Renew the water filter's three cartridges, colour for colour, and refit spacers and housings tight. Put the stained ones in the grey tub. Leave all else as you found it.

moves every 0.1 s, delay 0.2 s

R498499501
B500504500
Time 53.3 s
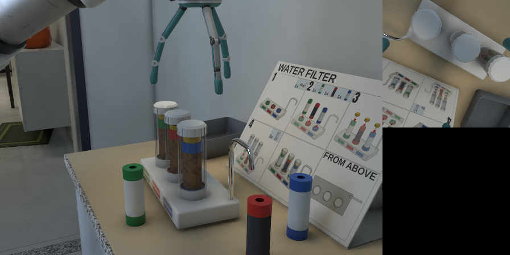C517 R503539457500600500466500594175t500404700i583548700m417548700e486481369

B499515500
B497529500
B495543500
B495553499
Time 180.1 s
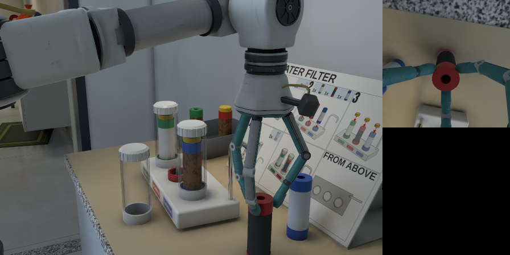C517 R525574394500600500400500494033t500477698i519511699m479511699e439514362

R483443508500497500500t500515496i480489493m521490493
R476442513500496500500t500517495i477487491m523488491
R469445519500496500500t500518494i475486490m525486490
R466448524500496500500
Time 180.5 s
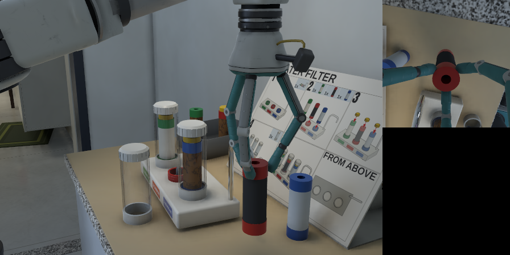C517 R521556396500600500400500491033t500477698i519511699m480512699e439510362

R464452528500495501500t500518495m524486491e497486501
R463455532500494501500t500517495e496479502
R464458537500494501500e495472504
R465461541500495501500e496470506
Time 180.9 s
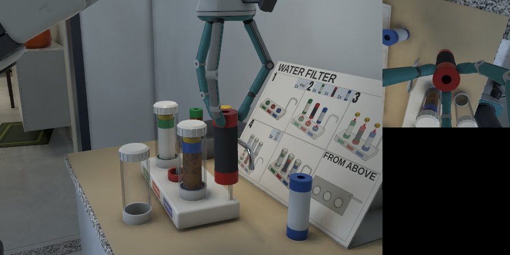C517 R509539405501600500401501485032t500478698i519511699m480512699e437505362

R468465546500495501500e499471509
R470468549500494500500e503472513
R474473554500494500500
R478478557501495500500
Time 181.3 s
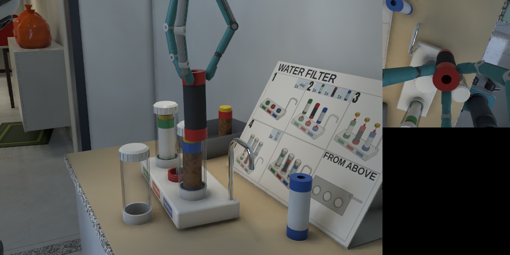C517 R498527421500600499402500479032t500478698i519511699m480512699e437494366

R483485561501495501500
R487494562501495501500e515477526
R493506560500495501500e516481526
R498519554500496500500e516489523
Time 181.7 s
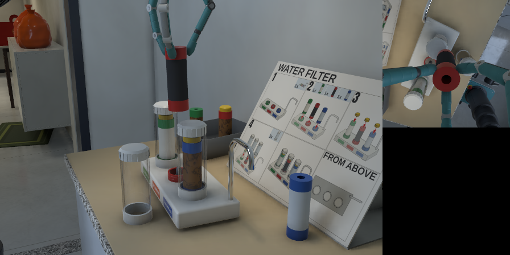C517 R491521441500600500404500472032t500478698i519511699m480512699e441484374

R500534541501497500500e515502514
R502546528501497500500e512512504
R501554514e508520495
R500558505e506525490
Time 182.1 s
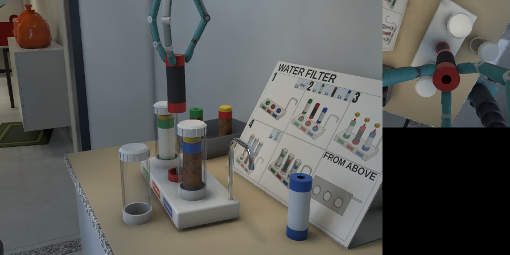C517 R491532458500600499405499468032t500478698i519511699m480512699e447482381

R499555501e504525489
R498547500e503522490
R498533501e502516493
R498521501e501511495
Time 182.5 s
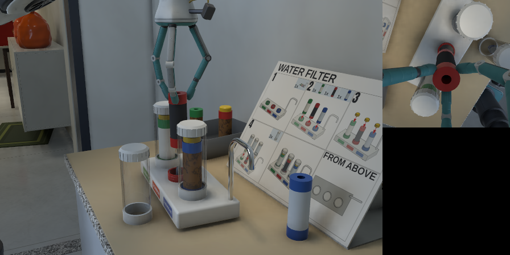C517 R492551459500600500406499467032t500478698i519511699m480512699e449489379

R498511501
hold
hold
hold
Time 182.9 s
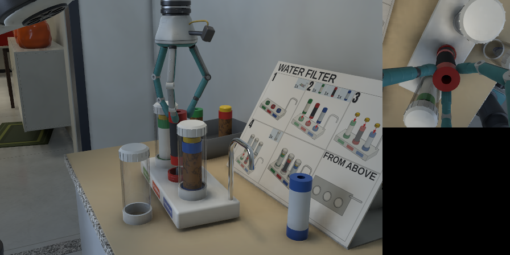C517 R492557459500600500406500467032t500478698i519511699m480512699e449492378

R498501499
R497504498
R497509498
R497512500
R498515501i474486490m524485491
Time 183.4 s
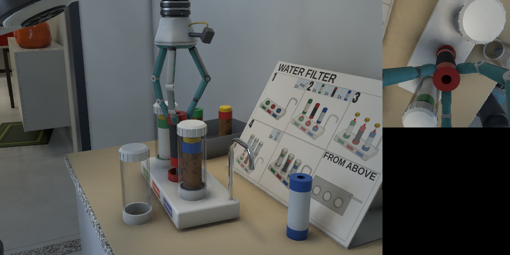C517 R491559458500600500406500467032t500478698i519511699m480512699e449493377

R499515501
R499513501
R499509501
hold
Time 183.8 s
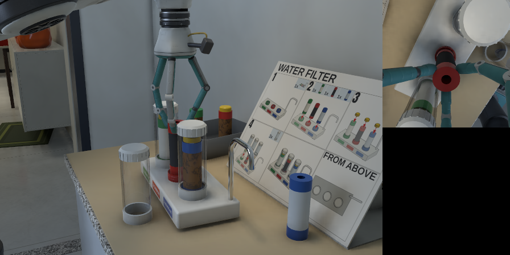C517 R491564458500600500406500467032t500478698i519511699m480511699e450495377

hold
R499499501
hold
hold
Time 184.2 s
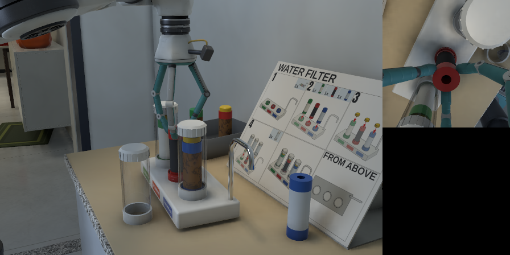C517 R492566458500600500406500467032t500478698i519511699m480511699e450496377

hold
R499499501500499500500t500512497i481489493m519489493
R499499501500498500500t500504499i493496498m507496498
Rt500499500i501500500m499500500
R498496501500498500500t500499500i501501500m499501500
R498489500t500499500i501501500m499501500
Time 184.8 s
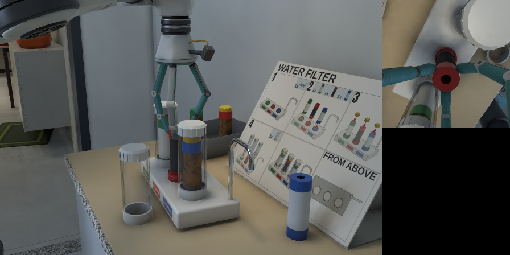C517 R492566458500600500406500466035t500476698i520512699m479512699e450496377

R499479501t500498500i501501500m498501500e497493500
R500464505500500499500t500494500i506504500m495503500e497485504
R503453511t500494500e501478513
R509452524t500496501e508474524
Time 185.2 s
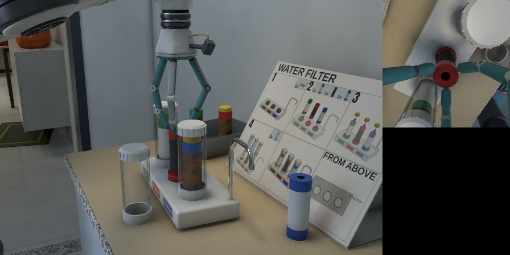C517 R492562458500600500406500465039t500474698i522513699m477513699e450495377

R515460537t500498501i502501500
R520474550m499501501
R523486557
R525497561500501500500e525487557
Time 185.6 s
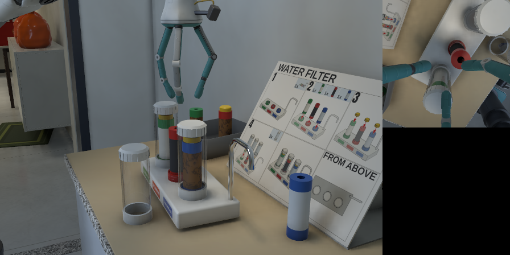C517 R497546470500600500406500465051t500468699i528516699m473516699e454483389

R526504562e523491558
R526511561e522497558
R525515560e521504557
R525519559e519508558
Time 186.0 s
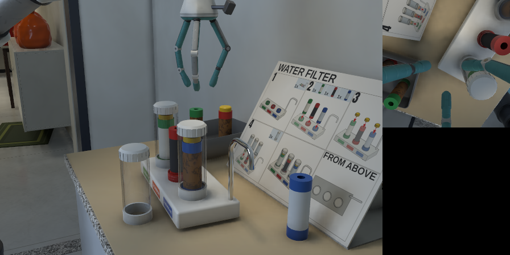C517 R506547491499600499406499465052t500468699i528516699m472516700e463479411

R525521558
R524524557
R523526556
R520526550
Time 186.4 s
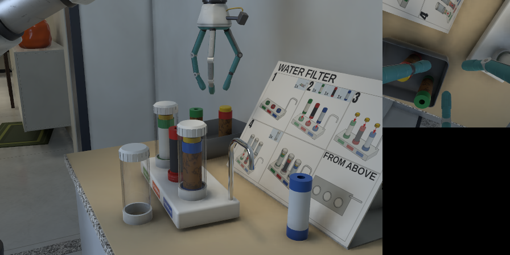C517 R516554512499600500406499465052t500468699i528516699m472516700e469482433

R517525542e505519547
R511520529
R506514517
R502507507
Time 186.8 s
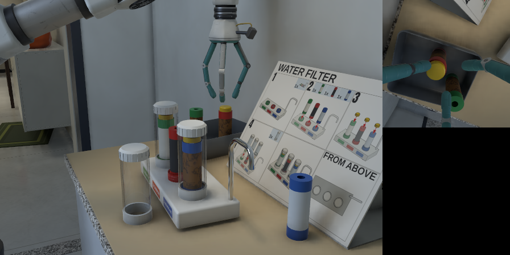C517 R522564527499600500406499466052t500468699i528516699m472516700e472489451

hold
R499500501
hold
hold
R498504501t500502500i498498500m503498499
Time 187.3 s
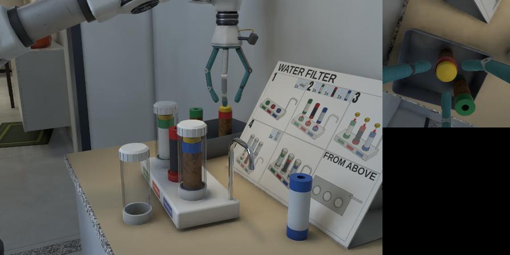C517 R523566529500600500406500466052t500468699i528516699m472516700e472490452

R497509501t500504500i496497500m505497499
R497512501t500504500m504497500
R498510501t500504500i496498500m503498500
R498505501t500504500i496498500m504498500
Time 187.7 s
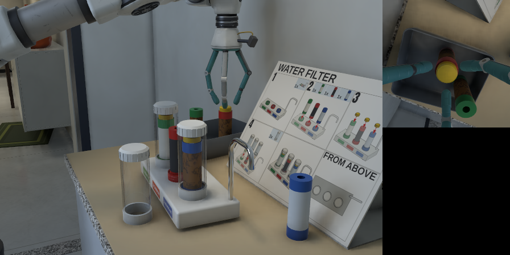C517 R523569530500600500406500465043t500472699i524514699m476514699e472492452

R498502501t500504500i496498500m504498500
Rt500504500i496498500m504498500
R499500500t500504500i496498500m504498500
Rt500504500i496498500m504498500
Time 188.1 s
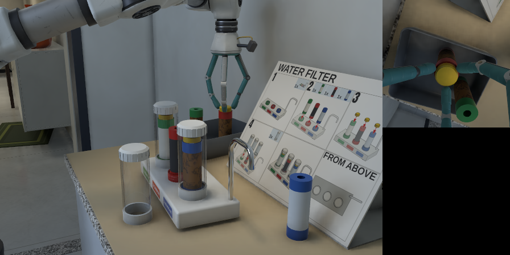C517 R523570530500600500406500465034t500476699i520512699m480512699e473492452

R499498500t500502499i497498499m503498499
R498493501t500507498i490494497m510494497
R497487499t500512496i484490494m516490494
R494480492t500513496i483490494m517490494
R490477482e497486481
